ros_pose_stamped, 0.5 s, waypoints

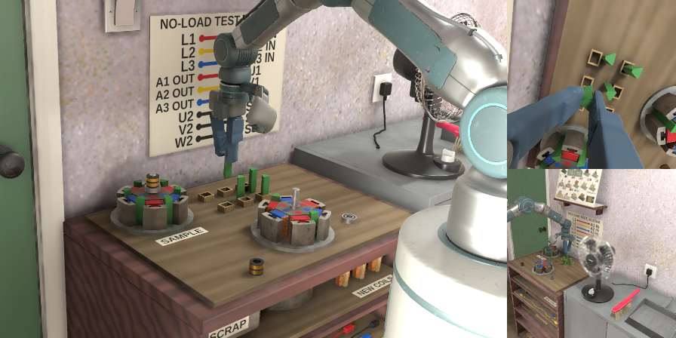R 709 -198 112, 1 -1 -100, -99 14 -1, 14. Camera -204 929 604, 56 -75 -34, -79 -61 6
pose: {position: {x: 0.7087, y: -0.1983, z: 0.1121}, orientation: {x: -0.654, y: 0.756, z: -0.006, w: 0.002}}
gripper: {position: 0.0140}

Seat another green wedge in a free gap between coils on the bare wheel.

pose: {position: {x: 0.6395, y: -0.1668, z: 0.1586}, orientation: {x: -0.533, y: 0.846, z: 0.001, w: -0.001}}
gripper: {position: 0.0001}
